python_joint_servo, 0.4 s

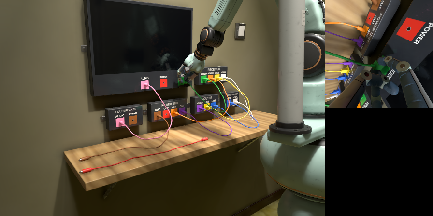R joints -5 14 128 19 -9 -14, 530 40 1047, 67 2 -75, 75 -1 67, 23, tips 0 28 102, 15 -3 145, -15 -3 145. Torso joints 312. Base. Camera -368 763 1171, 81 -54 -22, -56 -83 -1
arm.servo_j([-0.096, 0.242, 2.235, 0.330, -0.158, -0.247])
arm.gripper.move(0.023)
arm.move_thumb(0.000, 0.028, 0.102)
arm.move_index(0.015, -0.003, 0.145)
arm.move_middle(-0.015, -0.003, 0.145)
torso.move(0.312)
base.move(0.000, 0.000, 0.000)

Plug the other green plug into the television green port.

arm.servo_j([-0.094, 0.252, 2.223, 0.322, -0.158, -0.242])
arm.gripper.move(0.008)
arm.move_thumb(0.000, 0.029, 0.102)
arm.move_index(-0.002, -0.001, 0.139)
arm.move_middle(0.003, -0.001, 0.138)
